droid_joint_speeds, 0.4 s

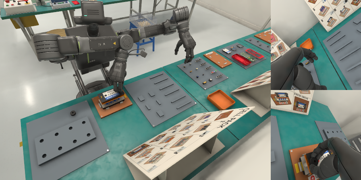R joints 149 7 -100 97 99 -106 129, 504 -6 85, 0 1 -100, 68 -73 -1, 17, tips 15 31 124, 23 62 125, 6 64 125, -10 43 56, -22 42 51. L joints 136 76 -74 107 89 -95 31, 504 389 147, 0 -1 -100, -100 -1 0, 74, tips 15 -2 124, 24 -91 126, 7 -91 125, -10 -40 66, -21 -39 59. Torso joints 73. Base. Camera 961 -217 639, -55 36 -75, 50 86 5

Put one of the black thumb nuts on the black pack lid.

[0.09, -0.45, -0.55, -0.91, 1.05, -0.34, 1.21, 0.98, 0.000, 0.000, 0.000, 0.000, 0.000, 0.000, 0.000, 0.000, 0.000, 0.000, 0.000, 0.000, 0.000, 0.000, 0.000, 0.00, 0.00, 0.00, 0.00, 0.00, -0.01, 0.00, 0.23, 0.000, 0.000, 0.000, 0.000, 0.000, 0.000, 0.000, 0.000, 0.000, 0.000, 0.000, 0.000, 0.000, 0.000, 0.000, -0.001, 0.000, 0.000, 0.000]
